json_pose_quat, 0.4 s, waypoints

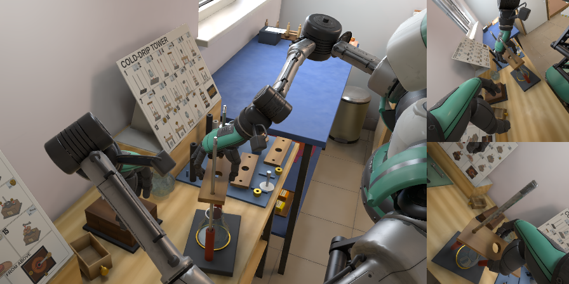R 436 47 1011, 1 -7 -100, 97 25 0, 52, tips 14 12 124, 24 79 125, 6 80 125, -10 43 56, -22 42 51. L 490 298 1100, 0 0 -100, -21 98 0, 66, tips 15 -6 124, 24 -86 125, 6 -87 126, -10 -40 66, -21 -39 60. Base. Camera 186 704 1565, 31 -78 -55, -92 -40 4
{"right": {"position": [0.436, 0.047, 1.011], "rotation": [0.026, 0.613, 0.790, -0.023], "gripper": 0.052, "thumb": [0.014, 0.012, 0.124], "index": [0.024, 0.079, 0.125], "middle": [0.006, 0.080, 0.125], "ring": [-0.010, 0.043, 0.056], "little": [-0.022, 0.042, 0.051]}, "left": {"position": [0.490, 0.298, 1.100], "rotation": [0.001, 0.106, -0.994, -0.001], "gripper": 0.066, "thumb": [0.015, -0.006, 0.124], "index": [0.024, -0.086, 0.125], "middle": [0.006, -0.087, 0.126], "ring": [-0.010, -0.040, 0.066], "little": [-0.021, -0.039, 0.060]}, "base": [0.000, 0.000, 0.000]}

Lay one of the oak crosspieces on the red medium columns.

{"right": {"position": [0.435, 0.047, 0.956], "rotation": [0.026, 0.612, 0.790, -0.022], "gripper": 0.038, "thumb": [0.015, 0.036, 0.121], "index": [0.023, 0.066, 0.123], "middle": [0.005, 0.069, 0.123], "ring": [-0.010, 0.044, 0.056]}, "left": {"index": [0.024, -0.087, 0.125]}}
